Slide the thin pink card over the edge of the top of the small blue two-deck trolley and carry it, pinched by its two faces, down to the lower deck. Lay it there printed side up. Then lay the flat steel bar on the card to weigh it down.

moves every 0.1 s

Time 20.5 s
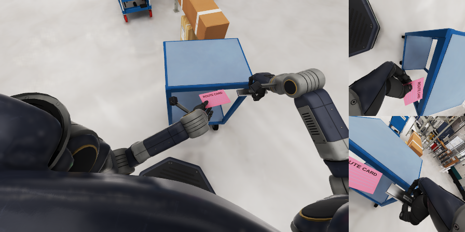C564 R584630341505600501494499600015t517526607i518566608m506545563r490543556l478542551e612599244 L533636330558525578529405510000t516461624i522449626m504450625r488453622l472451610e451630266

R499513500e500514501 L499514499e500515501
R499517499e500518501 L499517499e500519501
R499519499e500520500 L499520499e500520500
R499522499e499522500 L499523500e500520498
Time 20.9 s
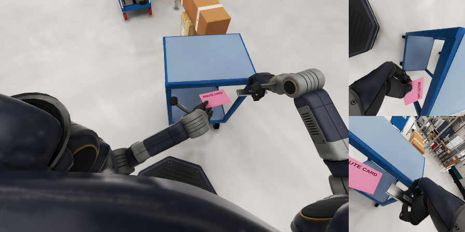C564 R584630341505600501494499600015t517526607i518566608m506545563r490543556l478542551e612600244 L533636330558525578529405510000t516461624i522449626m504450625r488453622l472451610e451631266

R499522500e499522500 L499524500e500520498
R499521500e499521500 L500522499e500520499
R499518499e500520500 L499520499e500520500
R499518499e501519501 L499519499e500520501
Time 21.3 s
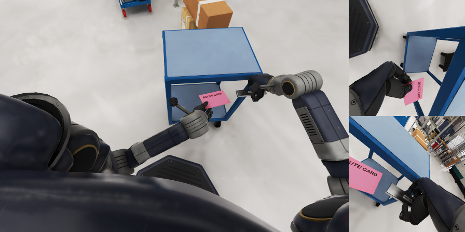C564 R584632341505600501494499600015t517526607i518566608m506545563r490543556l478542551e612600244 L533637330558525578529405510000t516461624i522449626m504450625r488453622l472451610e451630265

R499518500e500519501 L499519500e501520501
R499519500e500520501 L500520500e501520500
R499519499e500520500 L500521499e500520500
R500518499e500520500 L499519499e500520501
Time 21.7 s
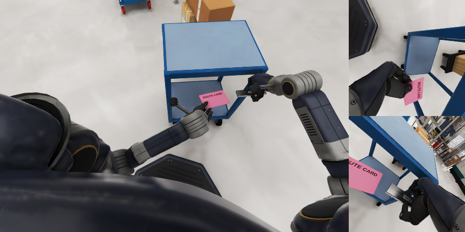C564 R584632341505600501494499600015t517526607i518566608m506545563r490543556l478542551e612599244 L533637330558525578529405510000t516461624i522449626m504450625r488453622l472451610e451630265

R500516500e500519501 L499518500e501520501
R499518500e500520501 L499520500t501480492i498514494r500501499e500520500
R499519500e500520501 L499520499e500520501
R499518499e501519501 L499519499e501520501
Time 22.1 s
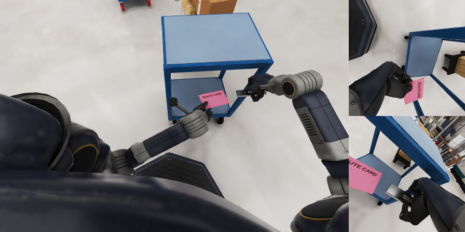C564 R584632341504600501494499600015t517526607i518566608m506545563r490543556l478542551e612600244 L533637330558525578529405510000t516461624i524449626m504450625r487452622l472451610e451630265

R499518499e500520500 L500519500e501520501
R499518499e500520500 L500519500e501520501
R500518500e501519501 L499519500e501520501
R500519500e500520501 L499520499e500520500
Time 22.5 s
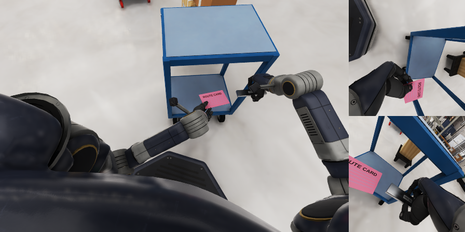C564 R584632341504600501494499600015t517526607i518566608m506545563r490543556l478542551e612599244 L533637330558525578529405510000t516461624i525450625m504450625r487451622l472451610e451630265

R499518500e500520501 L499520499e500520500
R499518499e500520501 L500520500e500520500
R499518499e500519501 L500519500e501520501
R499519500e500520501 L499519499e500520501
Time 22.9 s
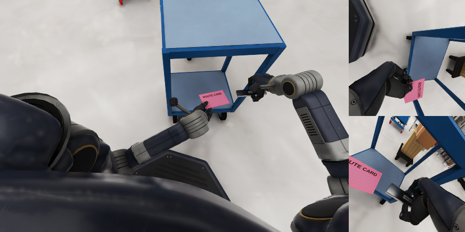C564 R584632341505600501494499600015t517526607i518566608m506545563r490543556l478542551e612601244 L533637330558525578529405510000t516461624i525450625m504450625r487451622l472451610e451631265

R499519500e500520501 L499520499r501504498e500520500
R500518500e500520500 L500520500e500520500
R500518499e500519500 L500519500e501520501
R499517499e501519501 L499518500e501520501
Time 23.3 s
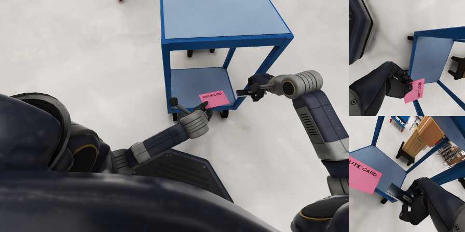C564 R584632341505600501494499600015t517526607i518566608m506545563r490543556l478542551e612600244 L533637330558525578529405510000t516461624i525450625m504450625r487452621l472451610e451630265

R499517500e501519501 L499519499i495514494m500504498r501503499e500520501
R500518500e500519501 L499519500e500520501
R500519500e500520500 L500519500e501520500
R499519500e500520500 L500520499e501520500
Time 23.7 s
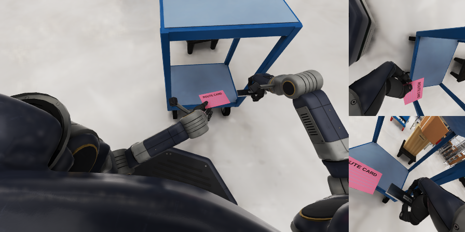C564 R584632341504600501494499600015t517526607i518566608m506545563r490543556l478542551e612599244 L533637330558525578529405510000t516461624i521449626m504450625r488452622l472451610e451630265

R499518500e500520501 L500520499e500520501
R500516499e501519501 L499518500e501520501
R500514499e502518501 L499515500e502520503
R500510500e502515502 L500511500e502517504
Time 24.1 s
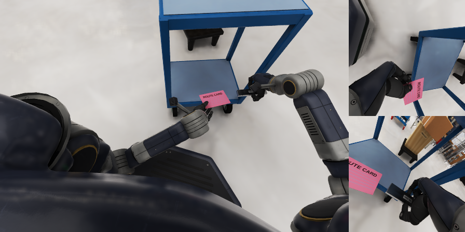C564 R584631341504600501494499600015t517526607i518566608m506545563r490543556l478542551e612600244 L533637330558525578529405510000t516461624i521449626m504450625r488453622l472451610e451631266

R499507500e501510501 L500508500e501511503
Re500505500 L499504500e500505501
L499501500e500501499
R500500500
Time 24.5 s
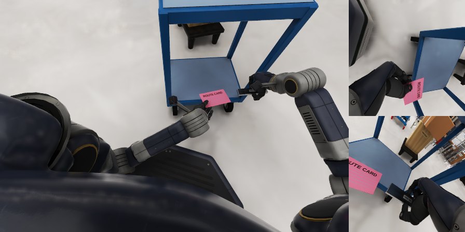C564 R584629341504600501494499600015t517526607i518566608m506545563r490543556l478542551e612599245 L533635330558525578529405510000t516461624i521449626m504450625r488453622l472451610e452630266

R500500500
hold
hold
R499500499500498500500 L500505507498499501500
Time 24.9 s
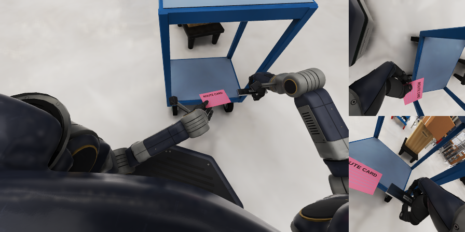C564 R584630341504600501494499600015t517526607i518566608m506545563r490543556l478542551e612599245 L533636330558526578529405510000t516461624i521449626m504450625r488453622l472451610e452630266

R499501498500495500500 L500510517496497502500
R500504498500492500500 L501517529494494504500
R499505498500490500500 L502523539492492505500
R499506497500488500500 L502524546490491506500
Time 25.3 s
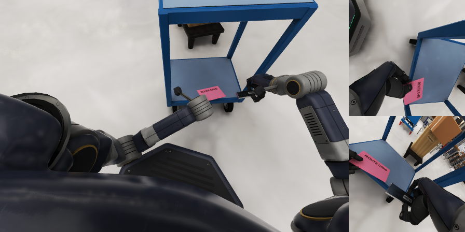C564 R584632340504600502481499598015t517526607i518566608m506545563r490543556l478542551e613599243 L534645345547537580533409523000t516461624i521449626m504450625r488453622l472451610e456628277

R499506497501487500500 L502523550489491506500
R499507497500488500500 L502520550490492505500
R499506497500488500500 L502518546491493504500
R500506497500487500500e503496498 L502516535493494503500
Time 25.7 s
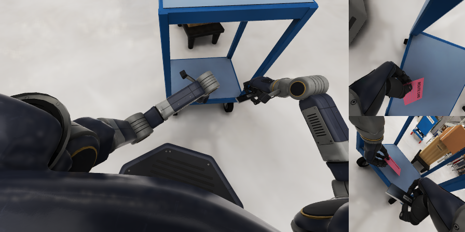C564 R584636339504600503462499592015t517526607i518566608m506545563r490543556l478542551e613599241 L534654366534552578536416540000t516461624i521449626m504450625r488453622l472451610e466620295

R499507497500487500500e503496499 L502515523496496502500
R499506497500487500500 L502516512498499501500
R499506497500487500500 L502516507
R499506497500488500500 L501514505
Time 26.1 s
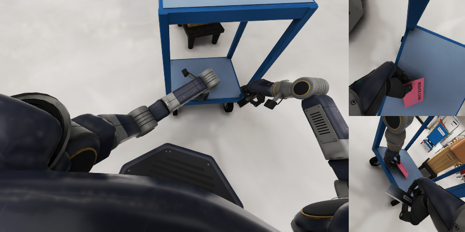C564 R584640338503600503444499583015t517526607i518566608m506545563r490543556l478542551e614598241 L535662372531555578537418543000t516461624i521449626m504450625r488453622l472451610e470616300

R499507497500488500500 L501512503
R499507497500487500500 L501509502499500500500
R499506497500487500500 L501504502497500501500t501485495i499511496m500503499r500501499
R499506497500487500500 L501500501494501502500t500495499i499504499m500501500r500501500
